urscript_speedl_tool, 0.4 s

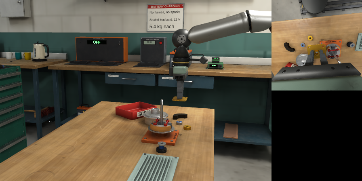R 179 252 1112, 0 100 0, -27 0 -96, 19. Camera 406, 0 21 98, 100 0 0

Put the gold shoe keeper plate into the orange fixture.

speedl(in_tool([-0.103, 0.157, -0.081, 0.00, 0.00, 0.00]), a=5)
rq_move(255)
